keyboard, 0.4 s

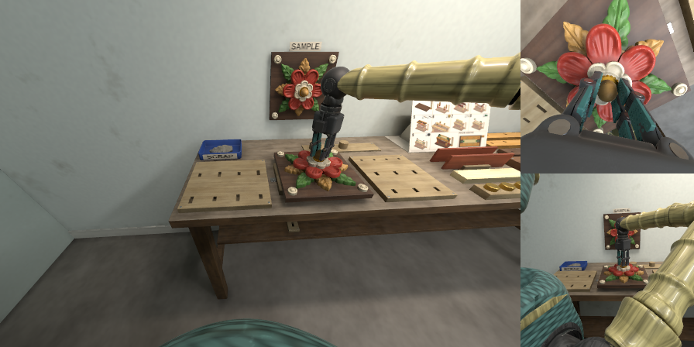R 223 326 565, 0 100 0, 66 0 -75, 28. Camera 406, 0 60 80, 100 0 0

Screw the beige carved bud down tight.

> e48 x10
